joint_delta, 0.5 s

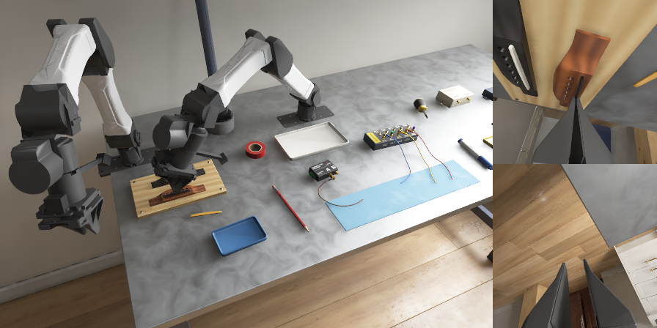R joints -17 9 91 59 89 4, 408 -401 143, 36 -9 -93, 34 94 4, 22. L joints 64 46 62 42 75 -20, 271 -206 39, -3 -55 -83, 100 2 -5, 2. Camera 903 -265 699, -68 27 -68, 38 93 0

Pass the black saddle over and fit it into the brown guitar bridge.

R500500500500500500499 L507497507498524498498
